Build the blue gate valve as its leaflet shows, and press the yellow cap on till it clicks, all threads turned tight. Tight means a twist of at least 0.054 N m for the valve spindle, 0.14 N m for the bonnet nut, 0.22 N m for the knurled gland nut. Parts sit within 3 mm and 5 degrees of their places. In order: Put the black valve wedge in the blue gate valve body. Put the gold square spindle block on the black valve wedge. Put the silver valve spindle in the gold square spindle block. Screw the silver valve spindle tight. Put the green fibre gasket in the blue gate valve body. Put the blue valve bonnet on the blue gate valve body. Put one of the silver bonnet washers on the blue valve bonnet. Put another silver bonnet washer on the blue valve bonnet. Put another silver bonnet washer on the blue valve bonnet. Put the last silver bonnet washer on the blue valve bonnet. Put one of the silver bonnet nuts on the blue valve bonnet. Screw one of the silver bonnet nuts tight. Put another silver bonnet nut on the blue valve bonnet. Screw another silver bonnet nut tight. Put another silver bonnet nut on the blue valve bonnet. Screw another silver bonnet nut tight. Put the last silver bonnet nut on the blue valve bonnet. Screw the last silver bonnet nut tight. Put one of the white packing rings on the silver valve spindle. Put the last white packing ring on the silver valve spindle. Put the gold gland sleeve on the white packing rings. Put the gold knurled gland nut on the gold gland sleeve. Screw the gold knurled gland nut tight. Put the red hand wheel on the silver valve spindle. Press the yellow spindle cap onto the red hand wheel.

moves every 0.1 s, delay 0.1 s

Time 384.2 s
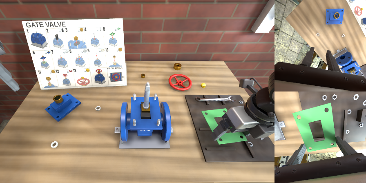C549 R572600293500600501599500514091e629528254 L431554295500600501576500565037e376515251 E500549

R463457516500503500500e481479541
R463456516500503500500e478475538
R463457516500503500500e474474536
R463457515e471472532
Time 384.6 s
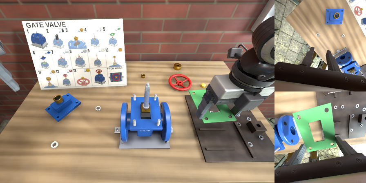C549 R557581299500600500600500510091e621519271 L431555295500600501576500565037e376516251 E500549

R462457514500502500500e468472529
R459459511500503501500e465472526
R456462507500503501500e463473523
R453468499501503500500e459474521
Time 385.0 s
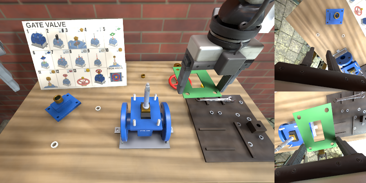C549 R540562305500600500600500506091e607507284 L431555295500600501576500565037e376515251 E500549

R450475491e457476518
R451488484500502500500e458481516
R455500480e461487513
R469510484
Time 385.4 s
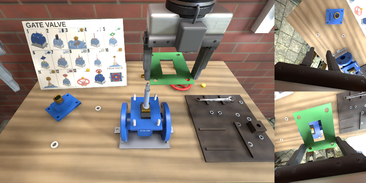C549 R520550304500600501600500503091e588496292 L431555295500600500576500565037e376515251 E500549

R484515491
R495511496500500501500
R499504499
hold
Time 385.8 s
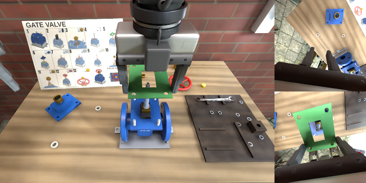C549 R508554297500600500600500501091e580495295 L431554295500600500576500565037e376516251 E500549

hold
R500504501
R500510501
R500519500
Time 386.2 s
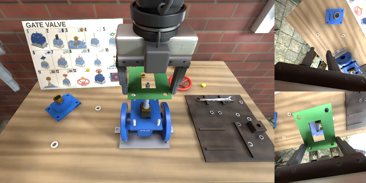C549 R508555298500600501600500501091e580496296 L431554295500600501576500565037e376516251 E500549

R501527500
R500532500
R500534500
R500532500
